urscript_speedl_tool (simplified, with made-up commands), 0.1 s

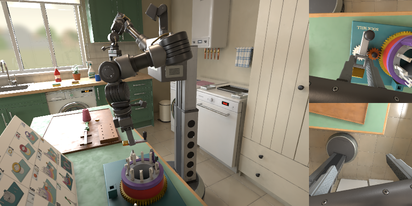R -305 135 1406, 0 100 0, -71 0 70, 110. L -109 360 640, 15 99 6, 22 2 -97, 27. Base. Camera 482, -1 31 95, 100 4 0

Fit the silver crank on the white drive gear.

right: speedl(in_tool([0.000, 0.000, 0.000, 0.00, 0.00, 0.00]), a=5)
right: rq_move(0)
left: speedl(in_tool([0.002, 0.003, 0.011, 0.00, -0.01, -0.27]), a=5)
left: rq_move(253)
set_base([0.000, 0.000, 0.00])
